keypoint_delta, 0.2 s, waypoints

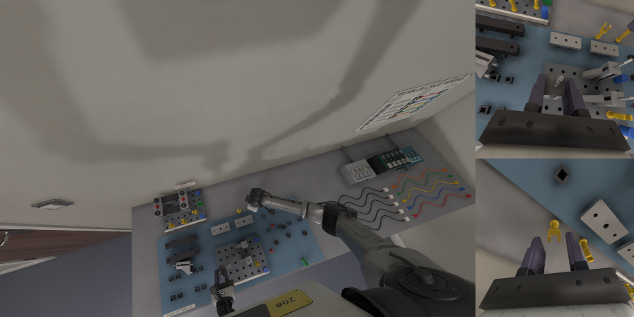R 89 923 153, 0 100 0, -40 0 -92, 36. L -76 879 -162, -23 58 78, 96 0 29, 30. Base. Camera 1011, 0 90 43, 100 0 0

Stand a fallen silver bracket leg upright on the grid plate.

R500500500 L501516498472500491528500508 B500500500
